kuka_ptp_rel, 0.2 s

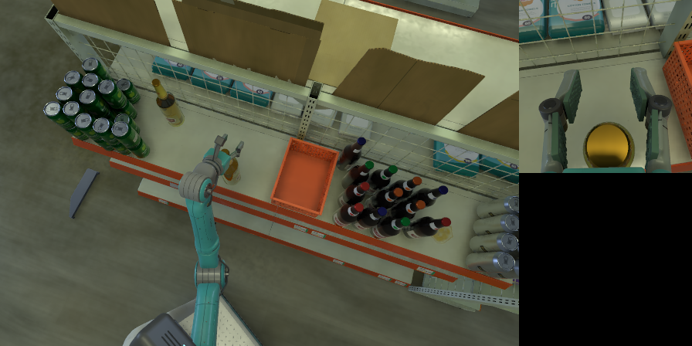R joints -51 48 101 -23 -93 -167, 864 538 1192, 79 34 -52, 40 -92 1, 48. Camera 673 186 2171, 19 21 -96, 76 -66 0

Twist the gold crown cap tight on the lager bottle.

PTP_REL {A1 1.02, A2 -0.32, A3 0.20, A4 3.92, A5 1.08, A6 -1.69}
GRIP(7.6)
